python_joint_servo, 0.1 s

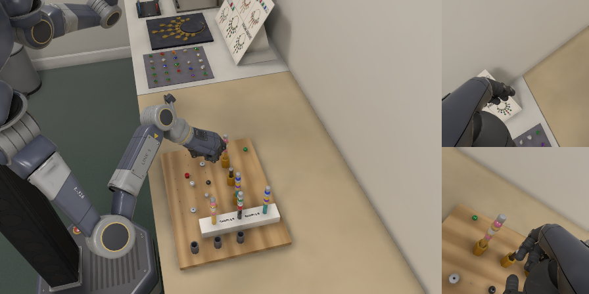R joints 41 47 -81 106 18 -84 61, 507 -108 140, 4 8 -100, 99 -12 3, 12, tips 18 28 106, 17 66 108, 6 43 74, -10 40 66, -21 39 59. L joints 47 76 -28 93 52 -115 13, 504 338 417, 0 0 -100, -100 0 0, 96, tips 15 12 123, 21 -106 124, 4 -106 125, -13 -107 122, -28 -104 102. Torso joints 627. Base. Camera 390 -814 974, 14 65 -74, 97 -23 -1
right.servo_j([0.713, 0.826, -1.419, 1.849, 0.306, -1.458, 1.062])
right.gripper.move(0.012)
right.move_thumb(0.018, 0.028, 0.106)
right.move_index(0.017, 0.066, 0.108)
right.move_middle(0.006, 0.043, 0.074)
right.move_ring(-0.010, 0.040, 0.066)
right.move_little(-0.021, 0.039, 0.059)
left.servo_j([0.827, 1.335, -0.484, 1.626, 0.902, -2.013, 0.226])
left.gripper.move(0.096)
left.move_thumb(0.015, 0.012, 0.123)
left.move_index(0.021, -0.106, 0.124)
left.move_middle(0.004, -0.106, 0.125)
left.move_ring(-0.013, -0.107, 0.122)
left.move_little(-0.028, -0.104, 0.102)
torso.move(0.627)
base.move(0.000, 0.000, 0.000)

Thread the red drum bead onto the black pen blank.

right.servo_j([0.898, 0.845, -1.583, 1.877, 0.519, -1.173, 0.661])
right.move_thumb(0.018, 0.028, 0.107)
right.move_index(0.017, 0.067, 0.108)
left.servo_j([0.826, 1.336, -0.485, 1.624, 0.901, -2.012, 0.226])
